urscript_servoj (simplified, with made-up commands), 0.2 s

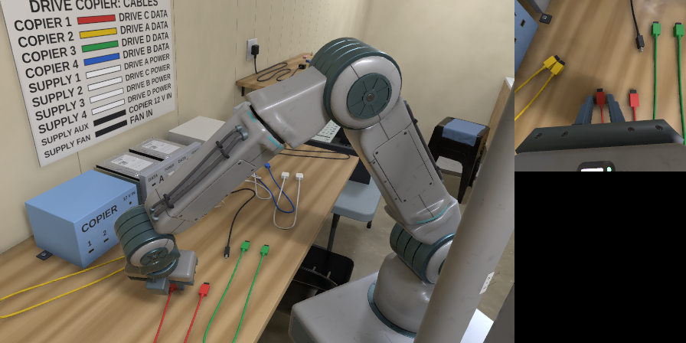R joints -80 31 -7 104 -28 57 125, 280 427 15, 40 -26 -88, -54 -84 0, 26. Torso joints 579. Base. Camera -249 565 548, 76 -45 -47, -48 -88 6
servoj([-1.4035, 0.5485, -0.1251, 1.8184, -0.4924, 0.9917, 2.1792])
rq_move(195)
set_torso([0.579])
set_base([0.000, 0.000, 0.0000])

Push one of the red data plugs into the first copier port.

servoj([-1.4052, 0.5515, -0.1225, 1.8157, -0.4893, 0.9931, 2.1785])
set_base([0.000, 0.000, 0.0001])
